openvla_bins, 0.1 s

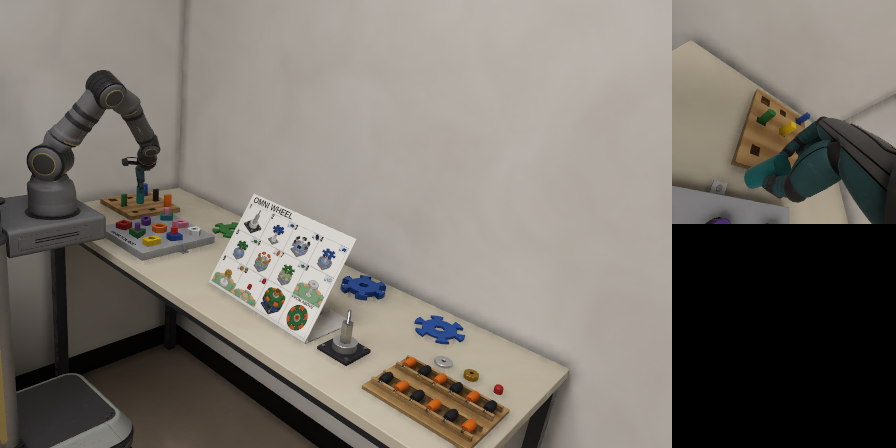R -705 -128 2076, -13 93 34, -41 -36 84, 12, tips 13 22 104, 12 56 105, 6 37 53. Base. Camera 1597, 13 -93 -33

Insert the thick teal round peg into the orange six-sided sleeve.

143 136 114 127 132 130 0 128 128 128 128 128 128 128 128 128 128 128 128
